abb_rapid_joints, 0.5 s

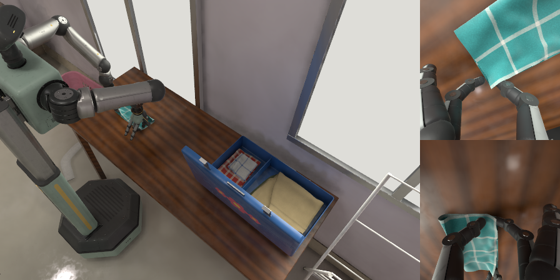R joints 79 24 -124 97 -47 -13 -20, 432 -108 23, 0 9 -100, -100 0 0, 14, tips 0 -17 145, 23 95 136, 0 15 146, -23 95 135. L joints 82 22 -129 97 -47 -12 -142, 441 117 24, 1 -4 -100, -58 -82 3, 18, tips 0 18 145, 23 -95 135, 0 -17 147, -23 -98 133. Torso joints 853. Base. Camera -194 -1165 1452, 46 39 -80, 64 -76 0
T_ROB_R: MoveAbsJ [78.6,24.4,-124.3,97.4,-47.3,-13.3,-20.0], vmax, fine, tool0;
T_ROB_R: g_MoveTo 13.7;
T_ROB_R: Set_thumb [0.0,-16.6,144.7];
T_ROB_R: Set_index [23.0,94.6,135.8];
T_ROB_R: Set_middle [0.0,14.9,146.3];
T_ROB_R: Set_ring [-23.0,94.9,135.5];
T_ROB_L: MoveAbsJ [81.7,21.5,-128.6,96.6,-46.7,-12.2,-142.4], vmax, fine, tool0;
T_ROB_L: g_MoveTo 17.6;
T_ROB_L: Set_thumb [0.0,18.2,144.9];
T_ROB_L: Set_index [23.0,-94.9,135.3];
T_ROB_L: Set_middle [0.0,-17.1,146.5];
T_ROB_L: Set_ring [-23.0,-97.7,133.3];
Set_torso [852.9];
Set_base [0.0,0.0,0.0];

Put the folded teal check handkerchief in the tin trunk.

T_ROB_R: MoveAbsJ [78.7,24.3,-124.4,98.2,-47.9,-13.9,-19.5], vmax, fine, tool0;
T_ROB_R: g_MoveTo 26.8;
T_ROB_R: Set_thumb [0.0,-23.8,144.7];
T_ROB_R: Set_index [23.0,102.6,129.2];
T_ROB_R: Set_middle [0.0,21.8,146.7];
T_ROB_R: Set_ring [-23.0,102.6,129.5];
T_ROB_L: MoveAbsJ [81.8,22.0,-128.7,97.4,-46.6,-12.6,-142.3], vmax, fine, tool0;
T_ROB_L: g_MoveTo 26.0;
T_ROB_L: Set_thumb [0.0,22.3,145.1];
T_ROB_L: Set_index [23.0,-102.1,130.0];
T_ROB_L: Set_middle [0.0,-21.4,147.0];
T_ROB_L: Set_ring [-23.0,-102.3,129.5];
Set_base [0.0,-0.2,0.0];
